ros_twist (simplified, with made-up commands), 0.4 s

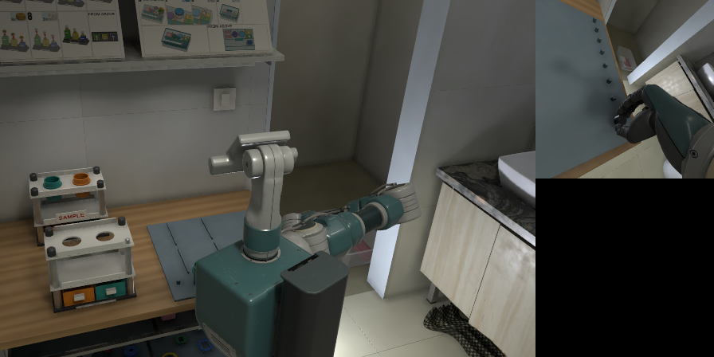R 354 -473 31, 1 0 -100, 48 -88 0, 17, tips 15 28 124, 24 58 126, 6 61 125, -10 40 66, -21 39 59. Base. Camera -563 638 1092, 61 -64 -47, -70 -71 7

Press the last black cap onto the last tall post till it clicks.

twist: {linear: {x: 0.005, y: 0.012, z: 0.066}, angular: {x: 0.00, y: 0.00, z: 0.02}}
gripper: {position: 0.000}
thumb: {thumb_x: 0.001, thumb_y: 0.018, thumb_z: -0.004}
index: {index_x: -0.001, index_y: -0.010, index_z: -0.002}
middle: {middle_x: 0.000, middle_y: -0.010, middle_z: -0.002}
ring: {ring_x: 0.000, ring_y: 0.000, ring_z: -0.011}
little: {little_x: 0.001, little_y: 0.003, little_z: -0.009}
cmd_vel: {linear: {x: 0.000, y: 0.000}, angular: {z: 0.000}}
